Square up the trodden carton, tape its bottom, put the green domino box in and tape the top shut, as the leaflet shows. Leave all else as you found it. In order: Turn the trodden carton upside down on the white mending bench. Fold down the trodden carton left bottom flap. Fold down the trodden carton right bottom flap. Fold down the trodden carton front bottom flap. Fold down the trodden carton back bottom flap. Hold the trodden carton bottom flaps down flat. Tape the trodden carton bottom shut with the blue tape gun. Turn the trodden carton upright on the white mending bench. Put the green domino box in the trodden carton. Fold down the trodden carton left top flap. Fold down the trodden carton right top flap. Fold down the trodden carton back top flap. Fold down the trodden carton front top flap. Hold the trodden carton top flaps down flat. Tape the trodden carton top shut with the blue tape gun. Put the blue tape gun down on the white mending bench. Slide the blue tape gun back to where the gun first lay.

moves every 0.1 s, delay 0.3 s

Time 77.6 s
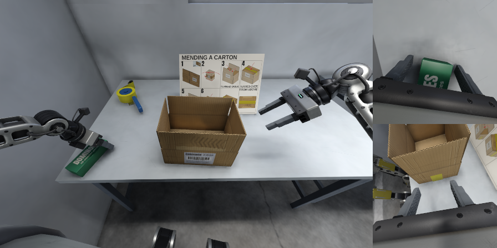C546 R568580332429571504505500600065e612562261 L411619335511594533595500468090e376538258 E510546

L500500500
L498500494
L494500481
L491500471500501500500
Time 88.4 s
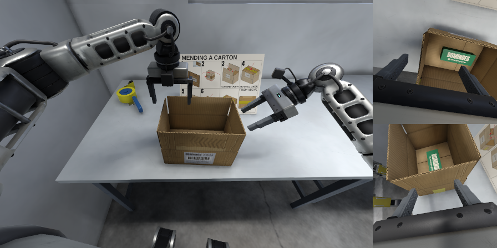C546 R553581333429571503505500600080e607565265 L490572345500600501600500496110e426532312 E510546

R477501501 L529503498
R479503501 L524504498
R480506501 L520505499
R480510500 L519506499
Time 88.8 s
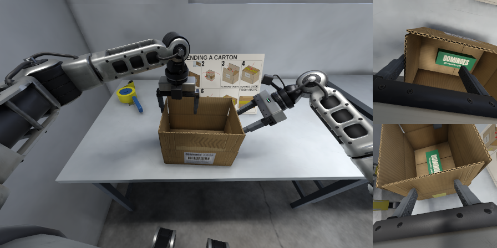C546 R546585333430571503505500600080e604568266 L498582344500600500600500496110e434536314 E510546

R482511500 L516507499
R484511500 L513508499
R487513500 L512509499
R488515500 L511511499
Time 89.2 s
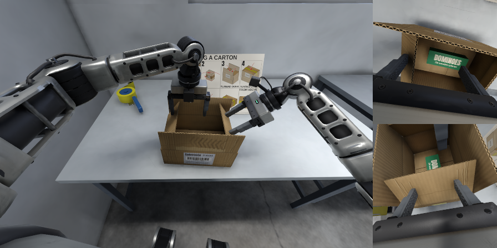C546 R538588334430571503505500600080e601570267 L506585344499600500600501496110e441537315 E510546

R491515500 L512515499
R493512500 L511519500
R495509500 L509520500
R499502499 L506519500
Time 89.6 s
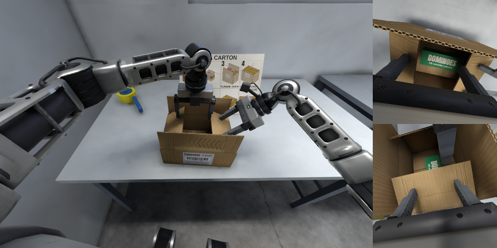C546 R534593334430571503505500600080e599572268 L510589344499600500600501496110e445539315 E510546

R510480493500502499500 L504514500
R522457485500504497500e520487492 L502509500
R526443478500506496500
R520447471499508496500
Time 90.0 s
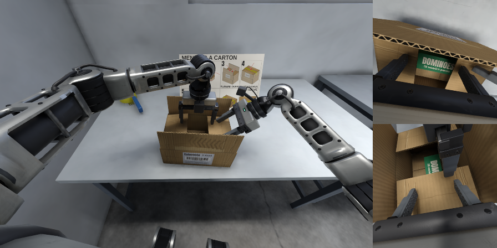C546 R533594334430571503505500600080e600571267 L513596344500600500600501496110e447542315 E510546

R504462460498510495500
R488478448498512494500
R477490442498513494500
R471497443498513495500
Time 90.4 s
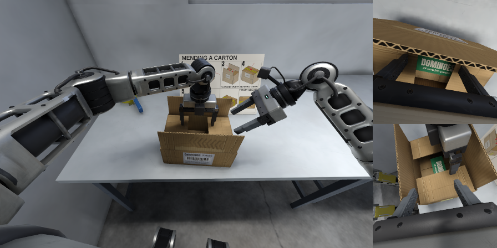C546 R542575325434574509513500599080e608566263 L513597344500600500600500496110e447542315 E510546

R462510454498510496500
R454522469498507497500
R449531488499504498500
R451534504
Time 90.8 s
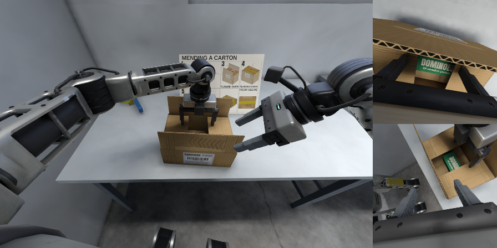C546 R532569300444581520533499594080e613565258 L513597344500600501600500496110e447542315 E510546

R469523520
R490508530
R501502530
R502504526e495502504
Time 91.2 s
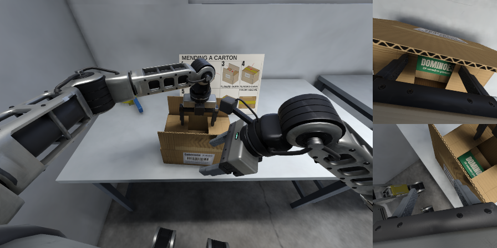C546 R512582296448582522538500592080e599573266 L513597344500600501600500496110e447542315 E510546

R502508524
R502511523
R502514522
R501517519
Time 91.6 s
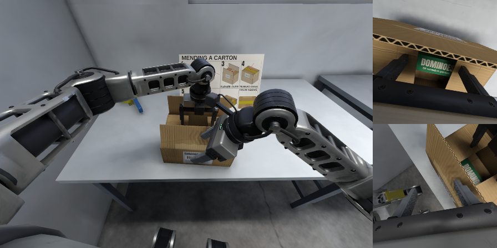C546 R511583306447582521538500593079e597572268 L513597344500600501600500496110e447542315 E510546

R501519516
R501520513 L500500498
R501520511 L501481501
R501518508 L501460504
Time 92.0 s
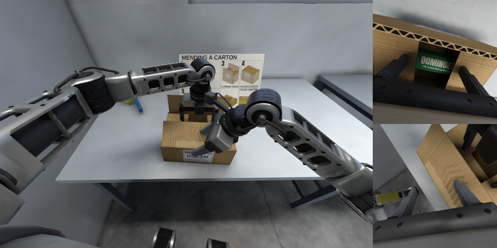C546 R511589314448582522538500593079e596574268 L513597344500600501600500496110e447542315 E510546

R501513503499500500500 L501448507
L501448509
R501506501 L501454519503500500500
L500462531507500500500
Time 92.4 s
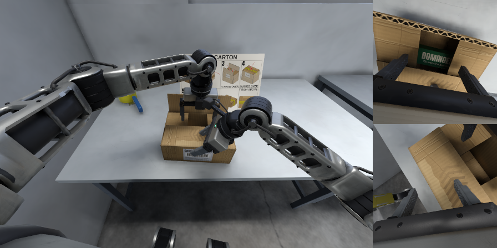C546 R511595317447582523538499592079e596575267 L514586345500600501600500496110e448535316 E510546

L498479544511500500500
L497497549514499500500
L497522531511500500500
L498537505506500499500
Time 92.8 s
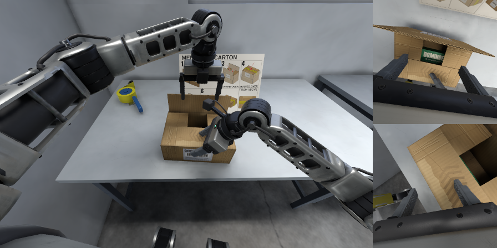C546 R511595317447582523538498592079e596575267 L514568355501600507600500496110e453526316 E510546

L498530482
L499512470
L499506469497500500500
L500508473493500501500
